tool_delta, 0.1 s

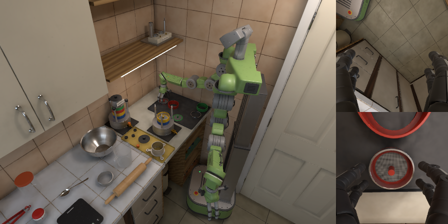R -40 1179 1639, 0 100 0, -57 0 -82, 94, tips 18 -55 147, 18 55 147, -18 55 147, -18 -55 147. L 207 1038 520, 0 100 0, 21 0 -98, 126, tips 18 74 147, 18 -74 147, -18 -74 147, -18 74 147. Base. Camera 1221, 0 63 77, 100 0 0

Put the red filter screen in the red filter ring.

R499499486500500500486t500510500i500492500m500492500r500508500 L500500500500500500500 B500500500
